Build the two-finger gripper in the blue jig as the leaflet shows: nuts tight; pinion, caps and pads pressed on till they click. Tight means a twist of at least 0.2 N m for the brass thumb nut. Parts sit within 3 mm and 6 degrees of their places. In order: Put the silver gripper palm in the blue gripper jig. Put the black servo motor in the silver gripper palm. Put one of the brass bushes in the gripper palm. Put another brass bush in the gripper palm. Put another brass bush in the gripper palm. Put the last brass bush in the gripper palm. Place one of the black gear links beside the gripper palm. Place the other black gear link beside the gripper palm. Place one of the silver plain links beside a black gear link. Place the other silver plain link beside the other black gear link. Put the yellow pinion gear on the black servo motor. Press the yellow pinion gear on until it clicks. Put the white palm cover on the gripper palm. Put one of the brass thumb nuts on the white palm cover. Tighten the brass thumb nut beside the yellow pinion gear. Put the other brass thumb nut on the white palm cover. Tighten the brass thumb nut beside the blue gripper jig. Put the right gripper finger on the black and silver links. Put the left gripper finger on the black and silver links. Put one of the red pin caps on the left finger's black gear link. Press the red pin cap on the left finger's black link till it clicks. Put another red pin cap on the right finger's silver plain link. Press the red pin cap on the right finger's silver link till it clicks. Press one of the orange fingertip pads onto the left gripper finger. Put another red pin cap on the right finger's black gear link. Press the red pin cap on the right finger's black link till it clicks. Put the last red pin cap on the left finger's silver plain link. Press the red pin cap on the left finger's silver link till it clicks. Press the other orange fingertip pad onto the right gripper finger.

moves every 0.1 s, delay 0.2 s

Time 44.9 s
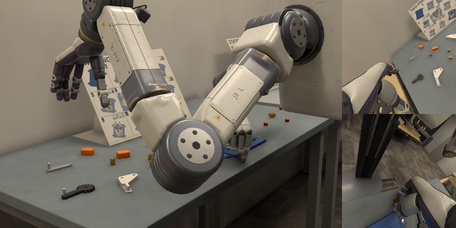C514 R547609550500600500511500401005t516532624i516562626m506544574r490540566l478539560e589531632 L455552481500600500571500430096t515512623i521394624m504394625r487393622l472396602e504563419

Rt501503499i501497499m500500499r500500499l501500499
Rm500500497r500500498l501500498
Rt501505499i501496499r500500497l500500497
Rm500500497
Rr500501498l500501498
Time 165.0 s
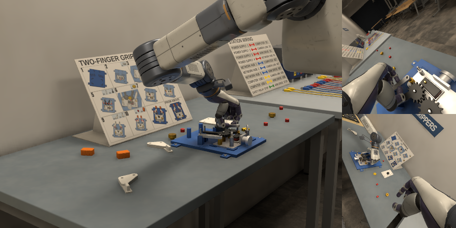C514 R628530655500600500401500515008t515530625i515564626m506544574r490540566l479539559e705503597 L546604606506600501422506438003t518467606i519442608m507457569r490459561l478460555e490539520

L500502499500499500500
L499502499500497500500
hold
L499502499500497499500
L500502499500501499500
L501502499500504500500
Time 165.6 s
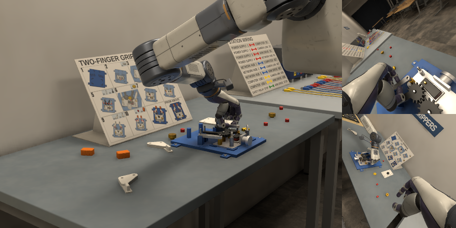C514 R628530655500600500401500515008t515530625i515564626m506544574r490540566l479539559e705503597 L546604606506600501423505436003t517467606i519442608m507457569r490459561l478460555e490539520

L501502500500506500500
L501502500500506500500
hold
L500503500500500500500
L500503499500497500500
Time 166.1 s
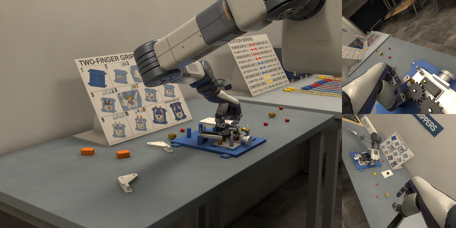C514 R628530655500600500401500515008t515530625i515564626m506544574r490540566l479539559e705503597 L546604606506600501420505440003t518467606i519442608m507457569r490459561l478460555e491539521

L499503499500497500500
L499503499500498499500
hold
L500503499
L500503499500500500500
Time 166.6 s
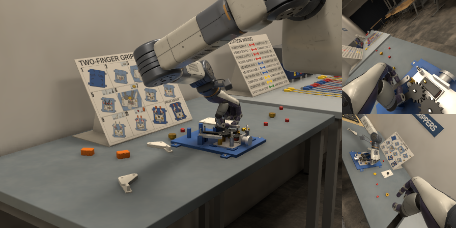C514 R628530655500600500401500515008t515530625i515564626m506544574r490540566l479539559e705503597 L546604606506600501421505439003t518467606i519442608m507457569r490459561l478460555e491539521

hold
hold
Li500502499
Li500501500
Lt500502500i500498500
Lt500505501i500496500
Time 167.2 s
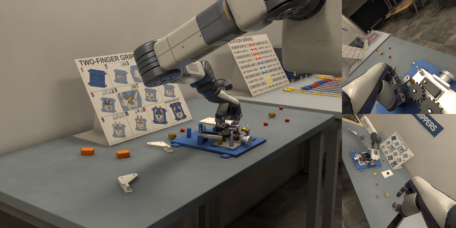C514 R628530655500600500401500515008t515530625i515564626m506544574r490540566l479539559e705503597 L546604606506600501421505439003t517467606i519441608m507457569r490459561l478460555e490539521

hold
Lt500504501
hold
Lt500504502
L499503499
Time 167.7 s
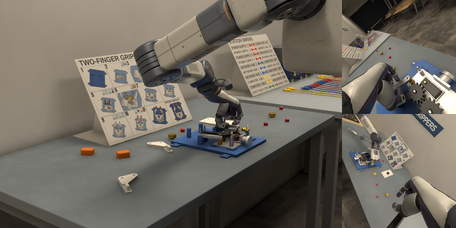C514 R628530655500600500401500515008t515530625i515564626m506544574r490540566l479539559e705503597 L546604606506600501421505439006t517469605i518437608m507457569r490459561l478460555e491539521

L499502499
L499500499t501504502
L499496499e497495499
L499487499t501504502
L500474500t500501501i500499500m500500501l500500501
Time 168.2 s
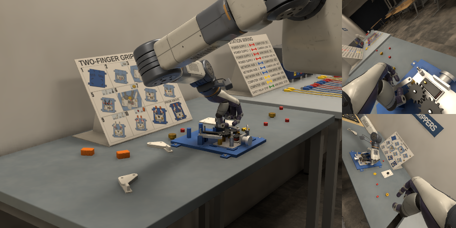C514 R628530655500600500401500515008t515530625i515564626m506544574r490540566l479539559e705503597 L546604606506600501421505439008t517470605i518437608m507457569r490459561l478460555e490539521

L500463500t500497500m500500503r500500502l500500502
L500458500m500500504r500501503
L500459500i499500499m500500504r500501503l500500502
L500463500e491479502
L500473500r500500502l500500502
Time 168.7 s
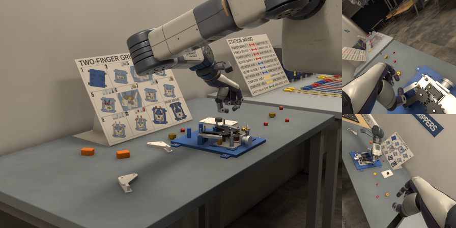C514 R628530655500600500401500515008t515530625i515564626m506544574r490540566l479539559e705503597 L546589606506600501421505438009t518471607i518436608m507457572r490459563l478460557e487532521

L499485500
L500495500
Ll501501501
hold
L500500500
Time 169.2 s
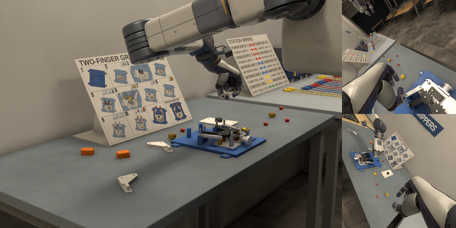C514 R628530655500600500401500515008t515530625i515564626m506544574r490540566l479539559e705503597 L546580606506600501421505439008t518470607i518436607m507457574r490460566l478460559e484526521

hold
Li500500501
Lt500503504i499496506
Lt500514513i497483515
Lt500526517i497468516
Lt498534511i499466507
Lt499527503i501479500
Lt498515498i501491498
hold
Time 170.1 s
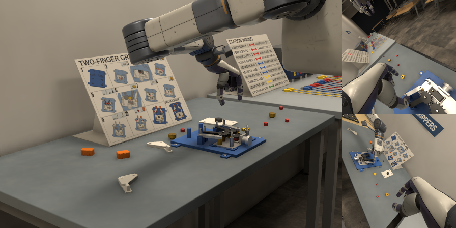C514 R628530655500600500401500515008t515530625i515564626m506544574r490540566l479539559e705503597 L546580606506600501421505439052t517497625i514403625m507457574r490460566l479461560e484526521

hold
Lt499501500
hold
L501500501500499500500t500483502i500517502
L502500504500498500500t500483502i500518502
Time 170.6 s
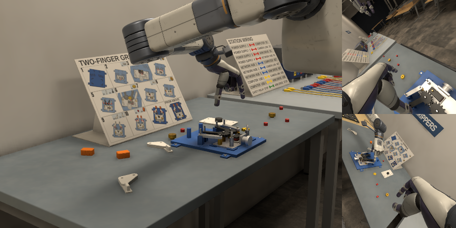C514 R628530655500600500401500515008t515530625i515564626m506544574r490540566l479539559e705503597 L546580606506600501421505439072t515512623i515394623m507457574r490460566l479461560e484526521

L507501510500493501500t500487500i500515501
L513504521500486502500t500491499i500512500
L521510532499479503500t500489500i500511500
L526519541499474503500t500487500i500510500
L527526542499473503500t500494500i500503500m500500499r500500499l500500499
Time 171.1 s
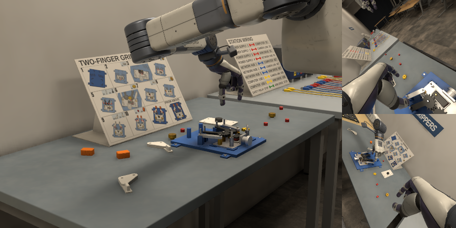C514 R628530655500600500401500515008t515530625i515564626m506544574r490540566l479539559e705503597 L548580610505600501427504432042t515494624i515415626m507457574r490460566l479461560e486526524

L524532536499477503500t500500499i500503500m500500501r499500500l500501500e539521527
L517532526500483502500t500498500l500500501e535527516
L509531514500490501500t500498500i500504499m499500500l500499500
L503525506501495501500i500501500m500499500l500499500
L501518502t500498500i500503500m500500499l500500499
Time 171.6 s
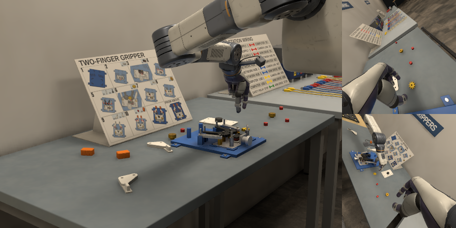C514 R628530655500600500401500515008t515530625i515564626m506544574r490540566l479539559e705503597 L559593627501600499458500409028t515484624i515425626m507457574r490460566l479461560e502532538

L500510501i500499500m500500501l500501500
L500504500500500500500
hold
hold
L500500500
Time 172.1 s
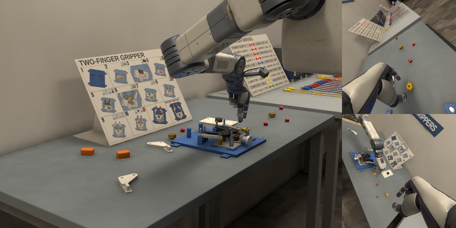C514 R628530655500600500401500515008t515530625i515564626m506544574r490540566l479539559e705503597 L560600629500600500462500408024t515481624i515426625m506457575r490460566l478461559e506537538

Lm500500499
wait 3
L503504499
L505509498
L506512497
L505512497500499500500e506512496
L504512498e507514495
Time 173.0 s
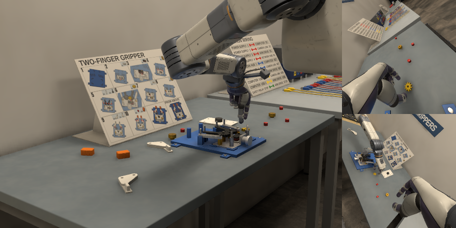C514 R628530655500600500401500515008t515530625i515564626m506544574r490540566l479539559e705503597 L561602628500600500462500408025t515481624i515426625m506457574r490460566l478461559e507538538

L502512499e507514495
L500510500e505509497
L499508500
L500506500
L500505500
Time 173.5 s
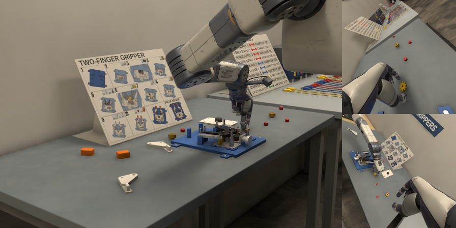C514 R628530655500600500401500515008t515530625i515564626m506544574r490540566l479539559e705503597 L563607628500600500462500407025t515481624i515426625m506457574r490460566l478461559e510543537

hold
hold
hold
Lt500495500i500504500
hold
Li500504500
